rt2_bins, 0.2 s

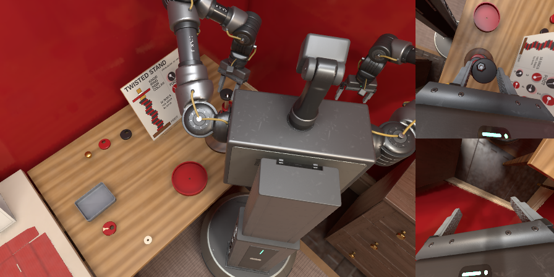R 505 -329 187, 0 0 -100, 0 100 0, 110. L 344 212 315, -36 19 -91, 48 88 0, 54. Base. Camera -400 162 1210, 50 9 -86, 16 -99 -1

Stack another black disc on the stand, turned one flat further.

0 128 128 128 128 128 128 0 128 128 126 128 128 128 152 128 128 128
